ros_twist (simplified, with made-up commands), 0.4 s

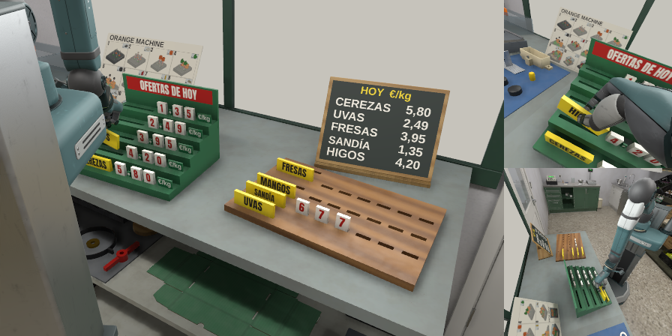R 540 70 120, 19 38 -90, 91 -42 1, 0, tips 16 38 124, 16 58 125, 6 45 66. Base. Camera -441 -326 567, 87 -1 -49, 0 -100 2

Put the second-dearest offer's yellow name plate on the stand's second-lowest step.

twist: {linear: {x: 0.009, y: -0.011, z: -0.040}, angular: {x: -0.10, y: -0.07, z: 0.08}}
gripper: {position: 0.000}
thumb: {thumb_x: 0.000, thumb_y: 0.000, thumb_z: 0.000}
index: {index_x: 0.000, index_y: 0.000, index_z: 0.000}
middle: {middle_x: 0.000, middle_y: 0.000, middle_z: 0.000}
cmd_vel: {linear: {x: 0.000, y: 0.000}, angular: {z: 0.000}}
